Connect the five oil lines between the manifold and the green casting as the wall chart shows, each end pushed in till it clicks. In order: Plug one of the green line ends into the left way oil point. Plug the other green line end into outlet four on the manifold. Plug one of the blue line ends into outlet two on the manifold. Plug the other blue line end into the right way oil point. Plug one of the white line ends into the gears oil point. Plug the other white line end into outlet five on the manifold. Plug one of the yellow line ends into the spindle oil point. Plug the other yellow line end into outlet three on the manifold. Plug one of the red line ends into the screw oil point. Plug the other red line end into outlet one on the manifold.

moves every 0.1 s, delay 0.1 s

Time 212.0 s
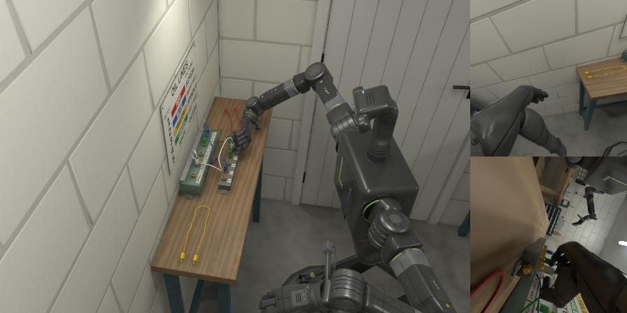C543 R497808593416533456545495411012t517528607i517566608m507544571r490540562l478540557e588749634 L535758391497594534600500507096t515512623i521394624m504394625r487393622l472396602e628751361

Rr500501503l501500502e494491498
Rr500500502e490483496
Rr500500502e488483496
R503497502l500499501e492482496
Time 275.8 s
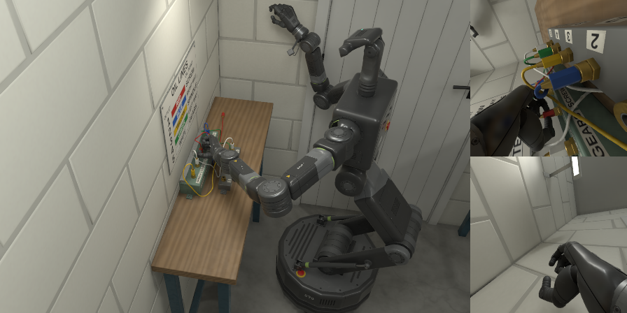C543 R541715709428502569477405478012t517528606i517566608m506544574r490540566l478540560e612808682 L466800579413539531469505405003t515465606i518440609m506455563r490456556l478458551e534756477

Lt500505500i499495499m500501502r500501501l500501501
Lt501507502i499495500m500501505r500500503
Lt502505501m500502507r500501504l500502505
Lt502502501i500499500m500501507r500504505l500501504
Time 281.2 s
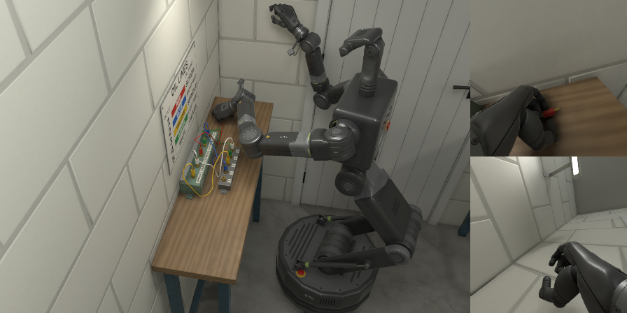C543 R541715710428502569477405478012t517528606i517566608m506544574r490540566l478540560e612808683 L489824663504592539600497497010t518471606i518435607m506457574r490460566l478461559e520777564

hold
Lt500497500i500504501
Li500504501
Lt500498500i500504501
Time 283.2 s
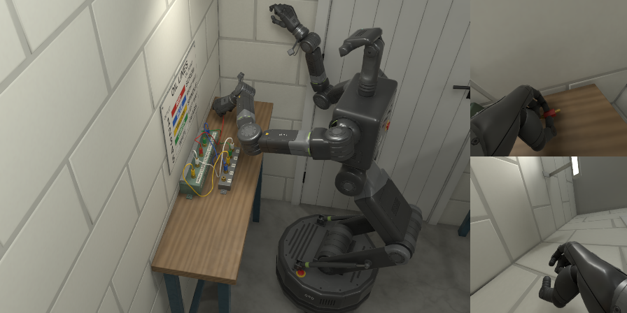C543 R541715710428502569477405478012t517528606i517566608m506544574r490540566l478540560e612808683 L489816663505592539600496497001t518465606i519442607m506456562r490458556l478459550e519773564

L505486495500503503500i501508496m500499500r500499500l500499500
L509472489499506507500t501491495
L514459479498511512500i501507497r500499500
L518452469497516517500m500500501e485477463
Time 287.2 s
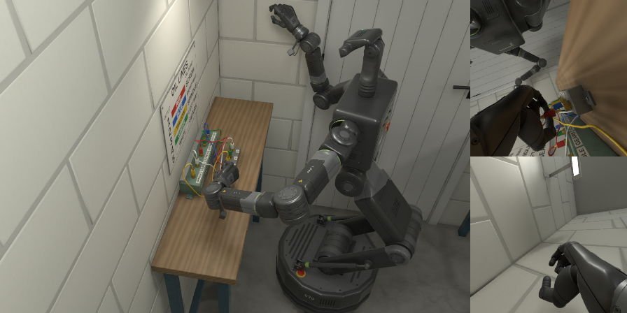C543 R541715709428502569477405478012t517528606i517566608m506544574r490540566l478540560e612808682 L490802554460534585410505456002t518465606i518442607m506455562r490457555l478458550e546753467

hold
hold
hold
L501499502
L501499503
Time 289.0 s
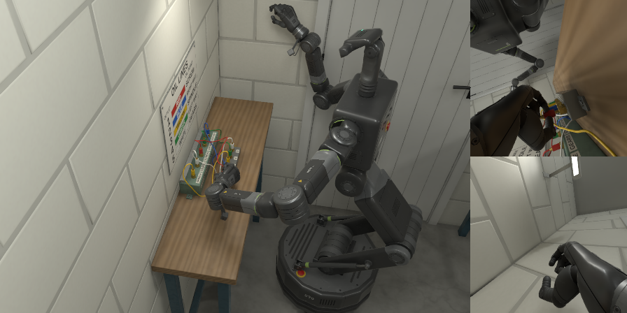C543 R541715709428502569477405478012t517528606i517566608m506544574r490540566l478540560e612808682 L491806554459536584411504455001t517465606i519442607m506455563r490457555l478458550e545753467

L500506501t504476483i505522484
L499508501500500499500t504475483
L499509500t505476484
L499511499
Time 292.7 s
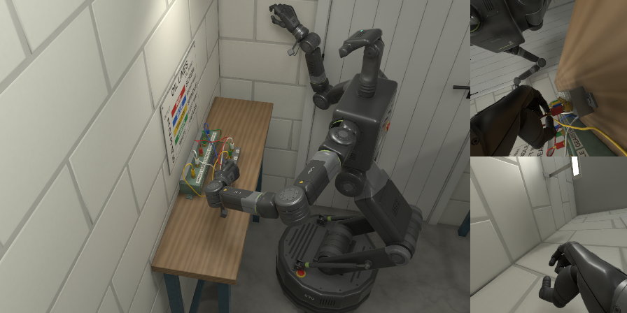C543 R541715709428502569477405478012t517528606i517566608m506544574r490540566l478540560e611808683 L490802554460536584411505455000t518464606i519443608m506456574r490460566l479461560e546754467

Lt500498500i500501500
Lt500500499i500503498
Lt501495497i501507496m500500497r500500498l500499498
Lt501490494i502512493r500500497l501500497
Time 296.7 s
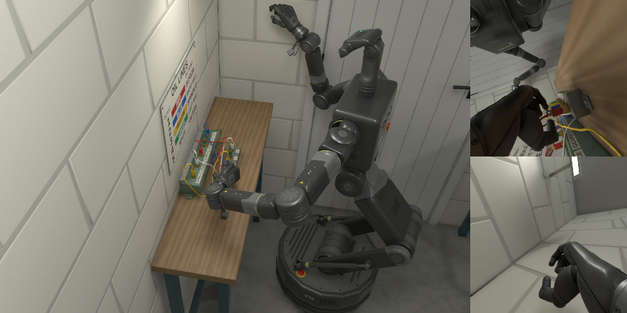C543 R541715709428502569477405478012t517528606i517566608m506544574r490540566l478540560e611808683 L492802551459537584411505455012t518472607i517434608m507456574r490459565l479461559e551754464

L519452475
L526445481
L534446487
L538448491
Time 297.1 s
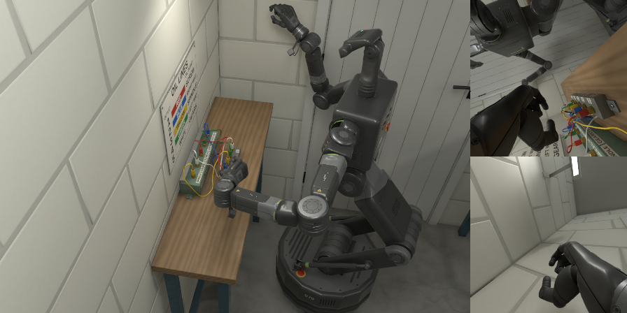C543 R541715709428502569477405478012t517528606i517566608m506544574r490540566l478540560e611808683 L501782541459537584411505455012t518472607i517434608m507456574r490459566l479461559e567757456

L538451493
L532460495
L523472497
L512485499
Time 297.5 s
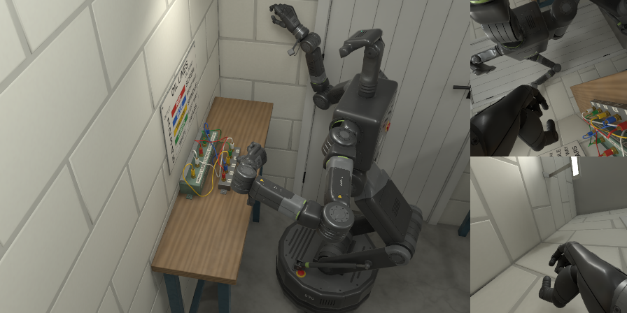C543 R542715709428501569477405478012t517528606i517566608m506544574r490540566l478540560e611808683 L516764538459537583411504454012t518472607i517434608m507456574r490459566l479461559e579758454

hold
hold
hold
hold
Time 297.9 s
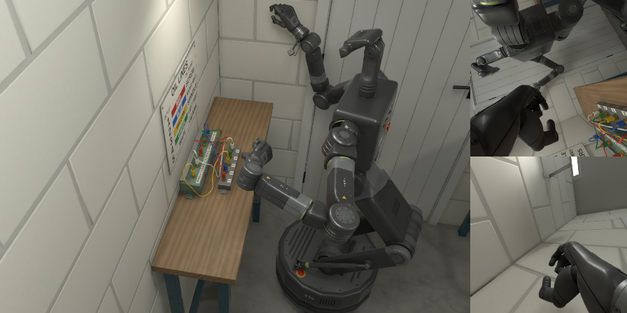C543 R541715709428502569477405478012t517528606i517566608m506544574r490540566l478540560e611808683 L518762538460536584411505455012t518472607i517434608m507456574r490459566l479461559e580758454

hold
hold
L499499502
hold
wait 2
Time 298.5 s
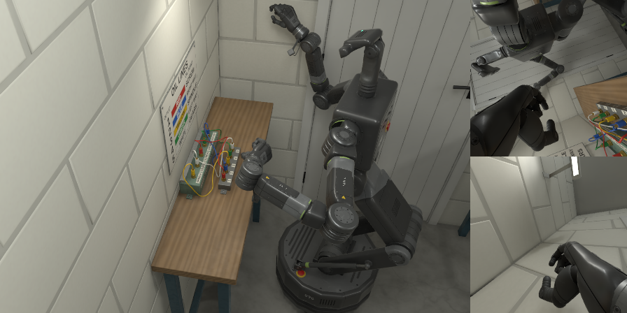C543 R541715709428502569477405478012t517528606i517566608m506544574r490540566l478540560e611808683 L517762538460536584411505455012t518472607i517434608m507456574r490459566l479461559e579758454

hold
hold
hold
hold
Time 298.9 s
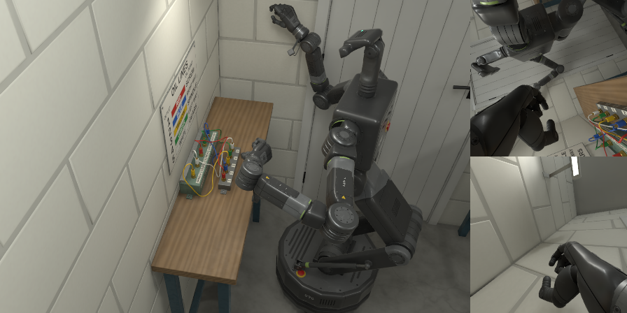C543 R541715709428502569477405478012t517528606i517566608m506544574r490540566l478540560e611808683 L517762538460536584411505455012t518472607i517434608m507456574r490459566l479461559e579758454

hold
hold
hold
hold
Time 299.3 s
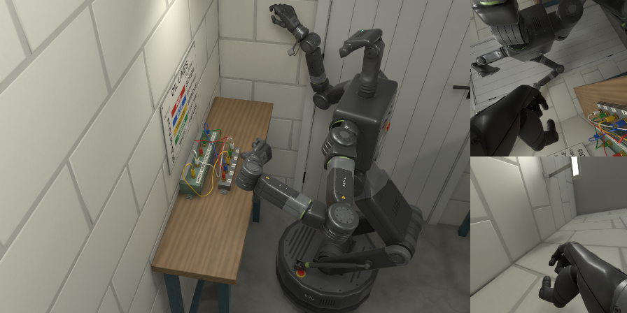C543 R541715709428502569477405478012t517528606i517566608m506544574r490540566l478540560e611808683 L517762538460536584411505455012t518472607i517434608m507456574r490459566l479461559e579758454

done
